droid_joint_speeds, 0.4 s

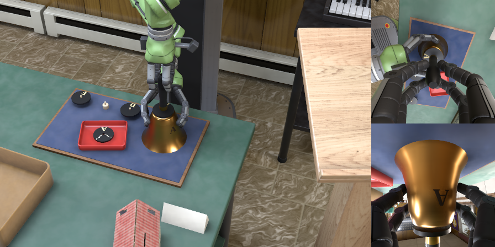R joints -23 -8 15 81 133 48 121, 594 -78 72, 81 -5 -58, 6 100 0, 79, tips 19 -49 147, 18 46 146, -18 40 147, -18 -43 147. L joints -28 41 22 40 133 130 -28, 595 -81 211, 0 0 -100, 99 -17 0, 13, tips 19 15 146, 18 -15 146, -18 -14 147, -18 14 146. Torso joints 790. Base. Camera 1614 -53 1065, -71 2 -70, 2 100 1

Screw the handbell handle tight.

[0.00, 0.00, 0.00, 0.00, 0.00, 0.00, 0.00, 0.49, 0.000, 0.000, 0.000, 0.000, 0.000, 0.000, 0.000, 0.000, 0.000, 0.000, 0.000, 0.000, 0.00, 0.05, -0.23, 0.26, -0.06, 0.11, 2.00, 0.89, 0.000, 0.000, 0.000, 0.000, 0.000, 0.000, 0.000, 0.000, 0.000, 0.000, 0.000, 0.000, 0.000, 0.000, 0.000, 0.000]
